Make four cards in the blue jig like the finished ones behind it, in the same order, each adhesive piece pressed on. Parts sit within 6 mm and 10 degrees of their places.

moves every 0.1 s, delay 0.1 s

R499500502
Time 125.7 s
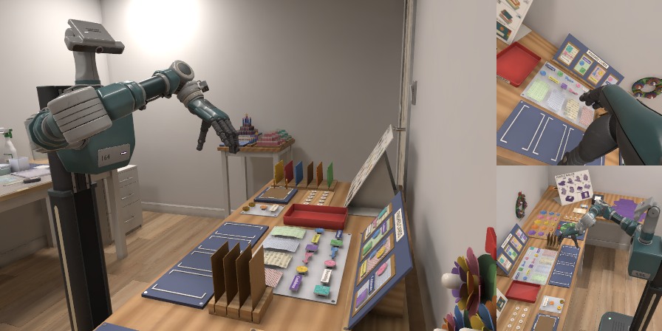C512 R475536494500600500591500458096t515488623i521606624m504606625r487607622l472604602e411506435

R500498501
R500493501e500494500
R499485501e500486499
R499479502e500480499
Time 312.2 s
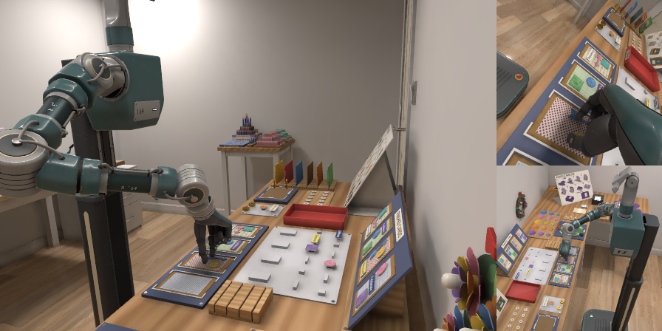C512 R468597456495599491534511593012t515527625i515565625m507543574r490540566l478539559e392525409

R499503500t500499500i499505501
R499501500i499506501
R500497500i498507501
R503487502499502500500
R508479504500506499500
R518484507500511499500i501498500
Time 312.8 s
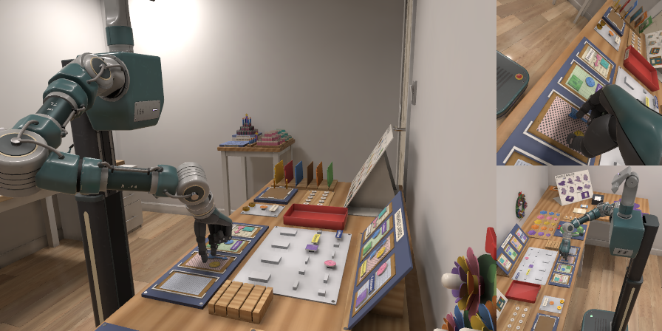C512 R469594456495599490536511593017t515526625i514571626m507543574r490540566l478539559e393524408

R526494510500516498500
R531500511501519498500i501497500
R531501511501520498500
R530501511500519498500
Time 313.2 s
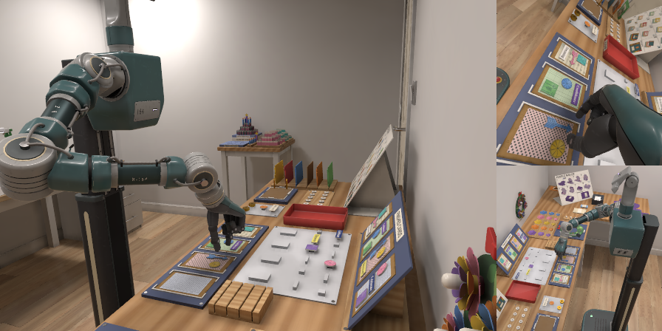C512 R481591460495600492558509581015t515526625i515569626m507543574r490540566l478539559e398530411

R530501511500519497500
R530500511501519497500
R530500512501519498500
R530501511500519498500e520516515
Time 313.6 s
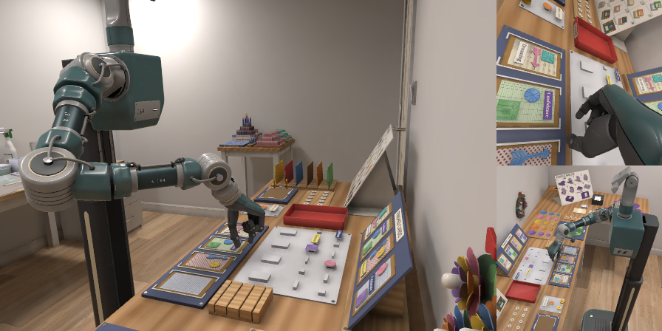C512 R495592465496600495581507559015t515526625i515568626m507543574r490540566l478539559e406537417

R531501511500519498500
R530501511500519498500
R530501511500520497500
R530500511500520497500
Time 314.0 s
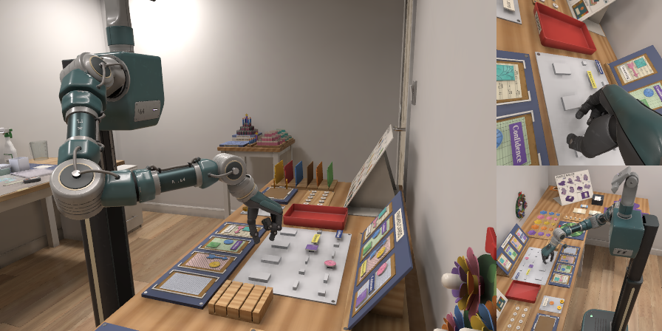C512 R507593470497600496593505536015t515526625i515568626m507543574r490540566l478539559e414545426

R530501511501519498500
R530501511501519498500
R530501511500519498500
R530501511500519497500
